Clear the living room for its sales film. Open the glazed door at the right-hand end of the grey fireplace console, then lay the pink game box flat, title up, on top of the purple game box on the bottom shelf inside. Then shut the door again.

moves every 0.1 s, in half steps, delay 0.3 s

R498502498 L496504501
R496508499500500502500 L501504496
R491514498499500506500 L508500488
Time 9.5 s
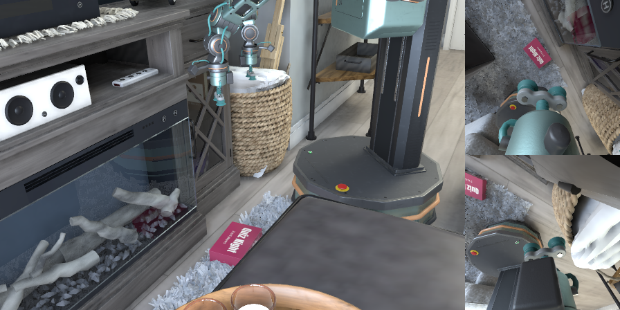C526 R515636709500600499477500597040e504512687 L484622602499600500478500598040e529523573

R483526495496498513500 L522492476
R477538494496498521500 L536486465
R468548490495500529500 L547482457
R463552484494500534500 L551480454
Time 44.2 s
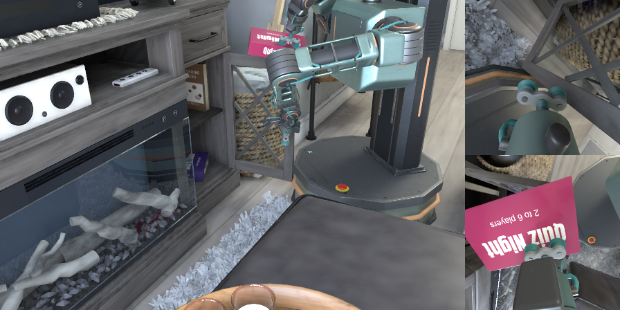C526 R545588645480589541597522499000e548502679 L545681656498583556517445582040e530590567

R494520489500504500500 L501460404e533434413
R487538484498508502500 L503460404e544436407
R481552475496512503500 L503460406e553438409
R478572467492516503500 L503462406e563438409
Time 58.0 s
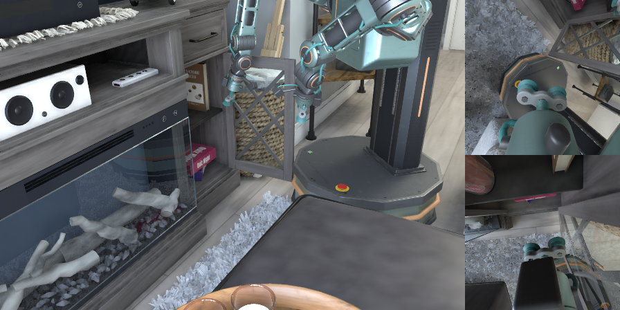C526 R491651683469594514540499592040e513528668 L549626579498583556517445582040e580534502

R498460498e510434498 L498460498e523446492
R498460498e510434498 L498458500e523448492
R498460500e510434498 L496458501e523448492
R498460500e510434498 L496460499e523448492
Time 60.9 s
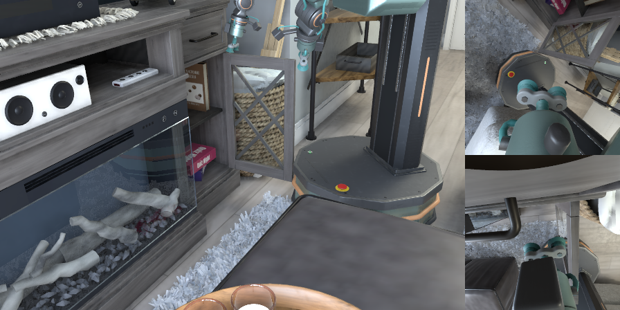C526 R498599690475597501539510592040e514473684 L548586579498583556517445582040e579493502

R551544568470500505500
R546576553480500512500
R541594535489500518500
R540602517496500523500
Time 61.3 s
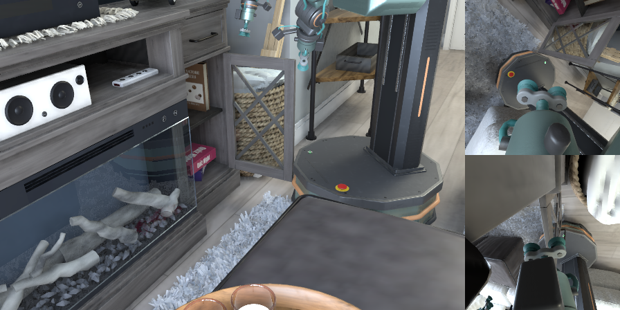C526 R510592705479595476538531587040e519467722 L549586580498583556517445582040e579493502

R539602501500500524500
R533590492504500522500e565638610
R528574485506500521500e576626592 Le523492492
R523562482506498519500e564616561
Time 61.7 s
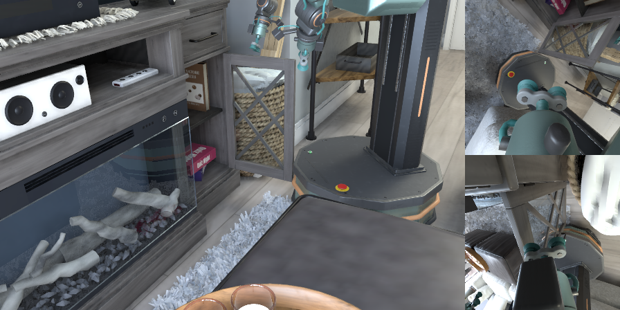C526 R520610712467588466533545583040e521493751 L548586580498583556517445582040e579493502

R520556478508498519500
R517550470508498519500 L498504498500500500500
R504536467504500513500
R491520463
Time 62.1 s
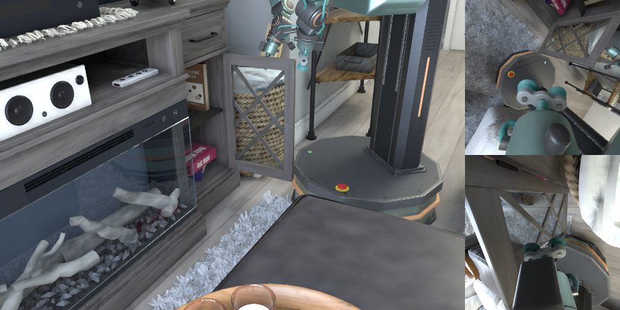C526 R527626710453583469526546585040e530521765 L549586580498583556517445582040e579492502

R480510459498500502500
R474506456498504502500 L496504499
R467506451497510505500
R462506446497514507500
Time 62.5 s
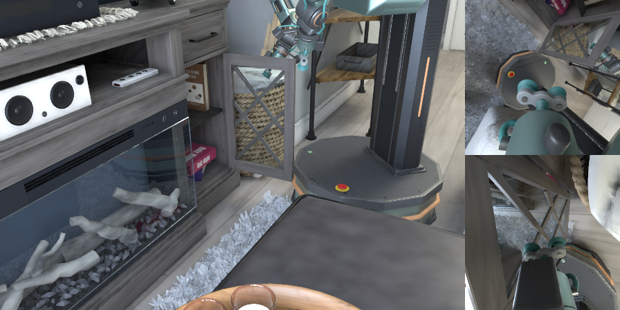C526 R528633704445579473522545587040e529538761 L549586580498583556517446582040e579492502

R451506442498518509500
R440508440498520511500e495556460
R432510441498522513500e494556456
R428512448500522512500e490544457
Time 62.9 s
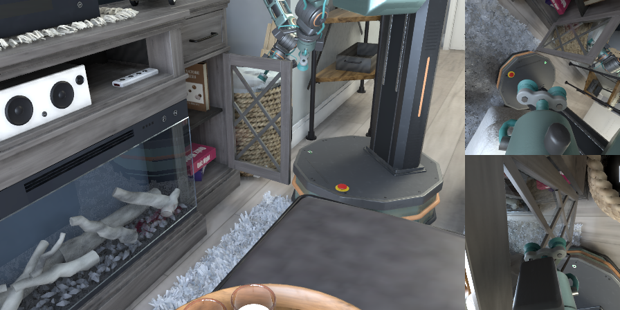C526 R523634694441577476526547584040e524544753 L548586580498583556517446582040e578492502

R422512453502522510500e490532457
R419512458502522510500e491526463
R416510463502522510500e494524469
R415508469502522510500
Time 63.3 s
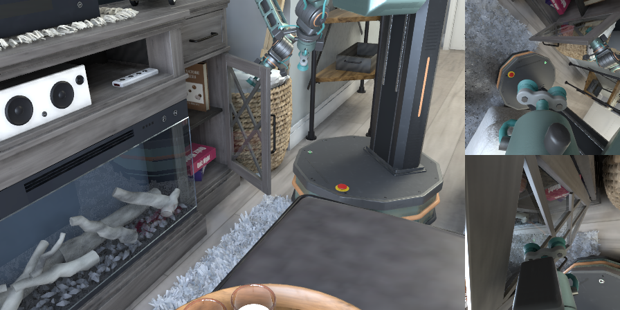C526 R511634683430571487536550579040e521553744 L548586580498583556517446582040e579493502

R418506476502522510500
R421504482501520508500
R426502487501518508500
R433502492501516508500
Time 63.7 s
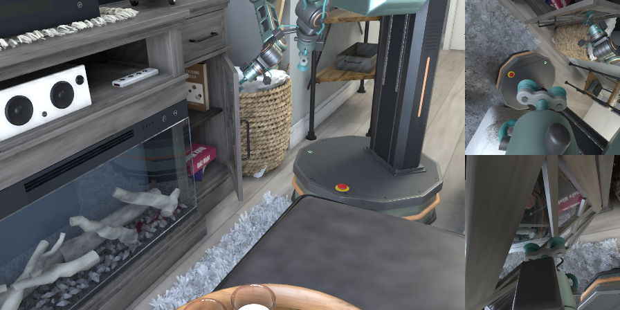C526 R496635677424565501546552572040e524561741 L548586580498583556517446582040e579493502

R441502499501514508500
R447502501501514506500
R454500504501512506500
R459500508503510506500
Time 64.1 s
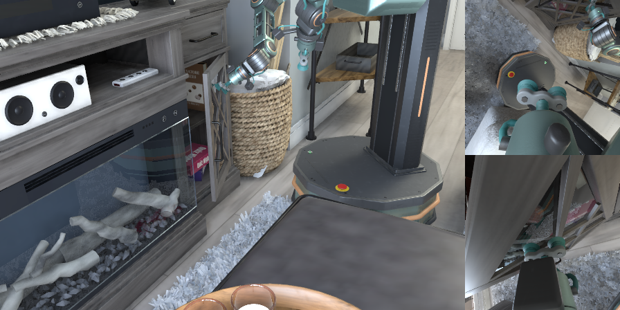C526 R482635676422560514553553566040e527568737 L548586580498583556517446582040e579493502

R461500507503508504500
R467502506503506504500
R470502505501506504500
R474502505500506502500
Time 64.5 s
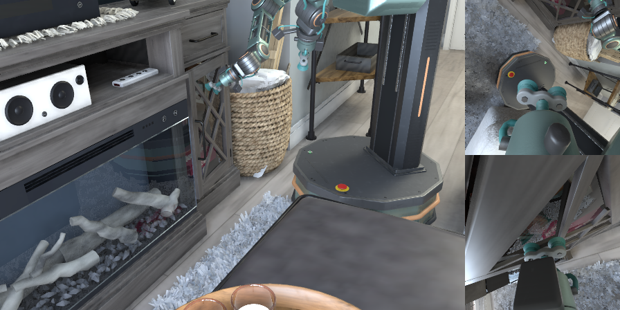C526 R473635678421557523557555561040e527570734 L548586580498583556517446582040e579493502

R478502502500504502500
R482502501502502502500
R484500501
hold
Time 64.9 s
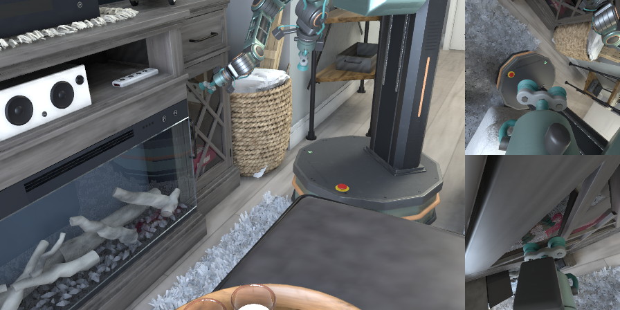C526 R468635680421555527559555559040e527572733 L548586580498583556517446582040e579493502

hold
hold
R502504489
R513506479
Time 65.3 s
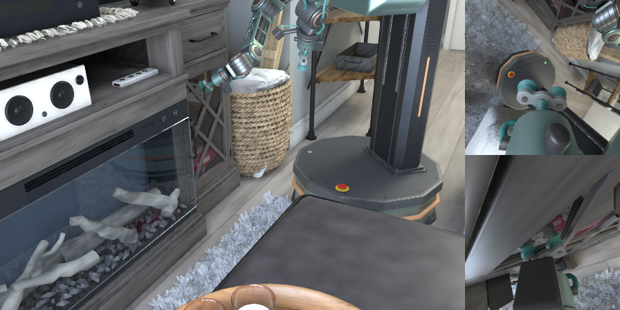C526 R466635680421555529560555559040e527572732 L549586580498583556517446582040e579493502

R532508466498500500500
R548510453
R557512447
R556510449
R542508462
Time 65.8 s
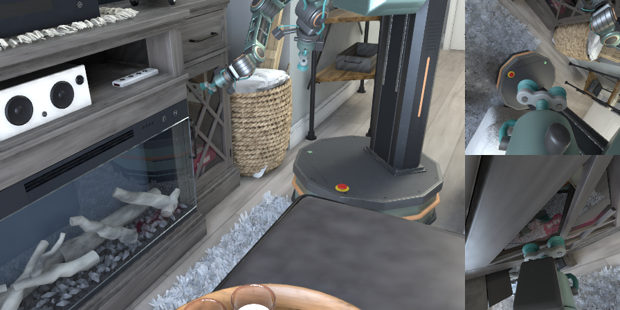C526 R471635677421555529559555558040e526571730 L548586580498583556517446582040e579493502

R524508473
R509506484
hold
hold
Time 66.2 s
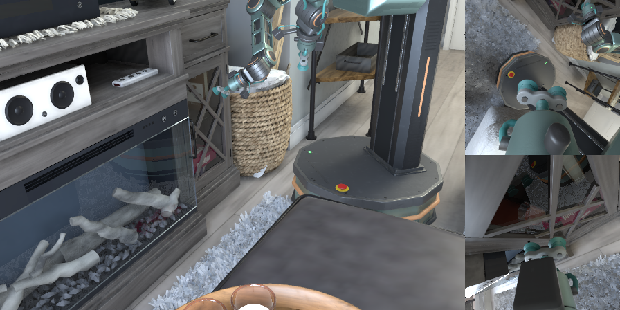C526 R483637668421555529560555558040e522570721 L548586580498583556517446582040e579493502

hold
hold
hold
hold
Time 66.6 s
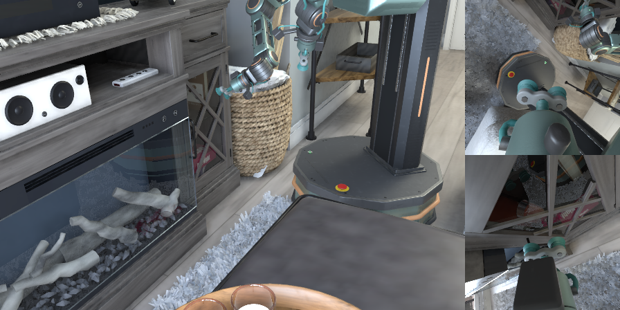C526 R485637666421555529560555558040e521570720 L548586580498583556517446582040e579493502

hold
hold
hold
hold
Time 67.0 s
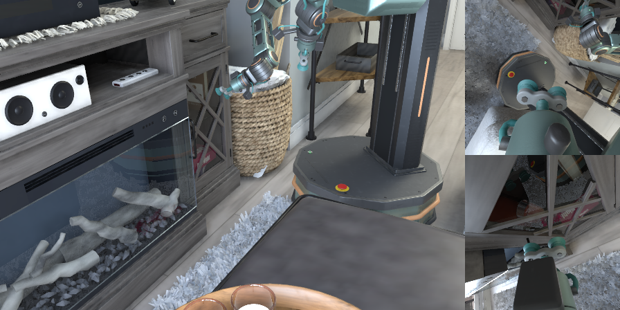C526 R485637666421555529560555558040e521571720 L548586580498583556517446582040e579493502

hold
hold
hold
hold
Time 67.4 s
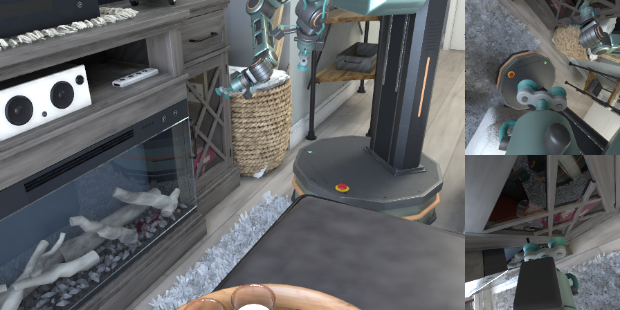C526 R485637666421555529560555558040e521571720 L548586580498583556517446582040e579493502

done
